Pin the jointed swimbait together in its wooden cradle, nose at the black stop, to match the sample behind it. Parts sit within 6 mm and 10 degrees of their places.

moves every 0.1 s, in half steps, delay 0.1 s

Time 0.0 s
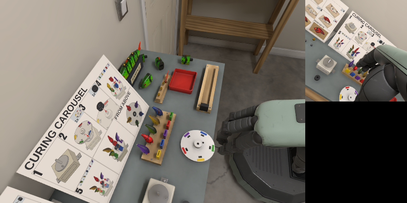C554 R549590279500600500405500532115t519487648i527625649m505626650r484626645e626592314

hold
Rm500498500
Ri497500500m500477498r500488501
Ri495500500m501448482r500451492
Ri493500499m502437455r502431465
Rm502456451r503443438
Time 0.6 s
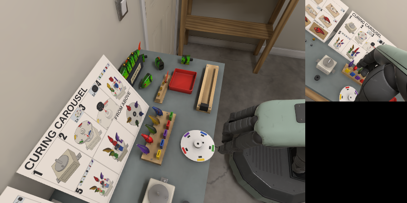C554 R549590279500600500405500532097t519487648i523624649m506583638r483589642e626592314

Rm502482466r504475447
Rm501496487
Rm500499493r500500492
Ri500501500m500500495
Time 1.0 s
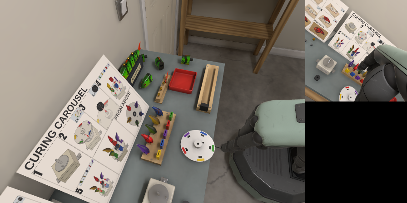C554 R549590279500600500405500532081t520487647i520621650m508553595r487548581e626592314

R493506515t500503501i500497500m500500496
R479514539498502502500t500507501i500493500
R466524564495504503500t500510501i500491500
R458530583493504503500t500510500i500491500
